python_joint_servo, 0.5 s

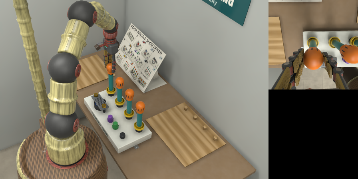R joints -57 21 29 80 0 49 42, 368 526 1022, 0 -1 -100, 26 -97 1, 48. Torso joints 295. Base. Camera 27 -809 2144, 25 68 -69, 95 -31 4
arm.servo_j([-1.000, 0.374, 0.513, 1.398, -0.001, 0.860, 0.739])
arm.gripper.move(0.048)
torso.move(0.295)
base.move(0.000, 0.000, 0.000)

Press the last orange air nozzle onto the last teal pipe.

arm.servo_j([-1.001, 0.387, 0.524, 1.398, -0.001, 0.837, 0.741])
arm.gripper.move(0.041)
